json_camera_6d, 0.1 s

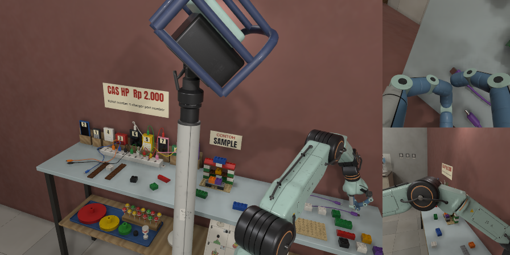R 752 357 1223, 35 91 22, -85 21 47, 4, tips 0 0 126, 13 8 135, -13 8 136. Base. Camera 829, 4 -92 -39
{"arm": {"position": [0.752, 0.357, 1.223], "rotation": [-0.385, 0.357, -0.851, -0.855, 0.210, 0.475], "gripper": 0.004, "thumb": [0.000, 0.000, 0.126], "index": [0.013, 0.008, 0.135], "middle": [-0.013, 0.008, 0.136]}, "base": [0.000, 0.000, 0.000]}

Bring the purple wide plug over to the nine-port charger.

{"arm": {"position": [0.752, 0.357, 1.223], "rotation": [-0.385, 0.357, -0.851, -0.855, 0.210, 0.475], "gripper": 0.025, "thumb": [0.000, -0.021, 0.133], "index": [0.018, 0.011, 0.133], "middle": [-0.019, 0.011, 0.134]}, "base": [0.000, 0.000, 0.000]}
